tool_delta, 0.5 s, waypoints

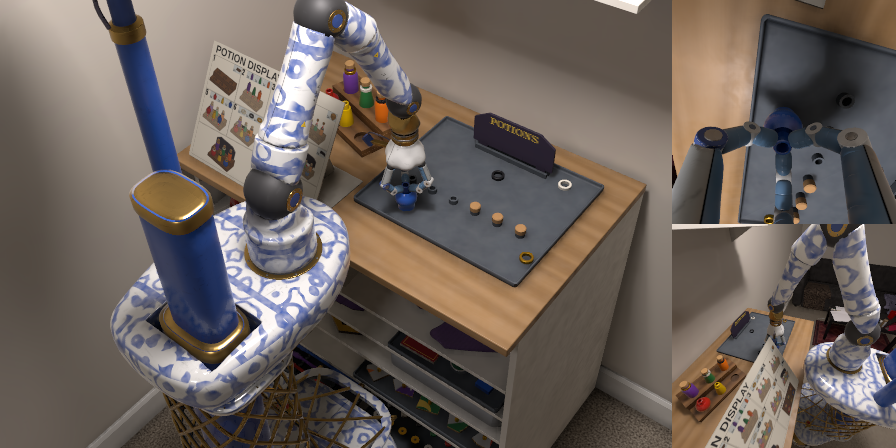R 64 1339 1428, 1 100 0, 85 -1 53, 14, tips 0 -16 132, 12 7 132, -13 7 132. Base. Camera 1409, -5 71 70, 100 7 0

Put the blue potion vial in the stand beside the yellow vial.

R615522483500500500487t500506497i490493494m509495493 B500500500
